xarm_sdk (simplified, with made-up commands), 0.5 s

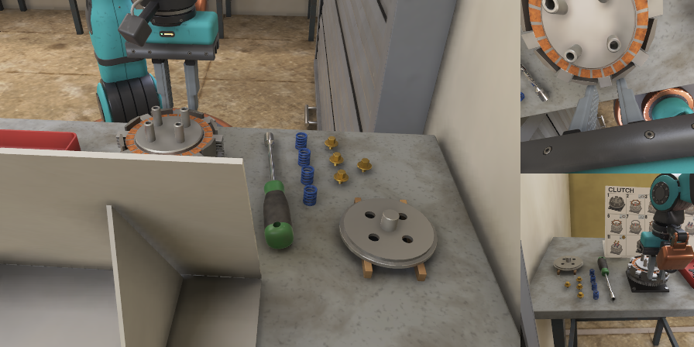R 488 190 75, 0 0 -100, -10 -99 0, 24. Camera 1064 285 391, -79 2 -61, 3 100 0
arm.set_servo_cartesian([488.1, 189.7, 74.9, -179.9, 0.0, -5.8])
arm.set_gripper_position(189)

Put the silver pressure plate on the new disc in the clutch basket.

arm.set_servo_cartesian([505.4, 212.8, 126.6, -179.7, -0.1, -5.8])
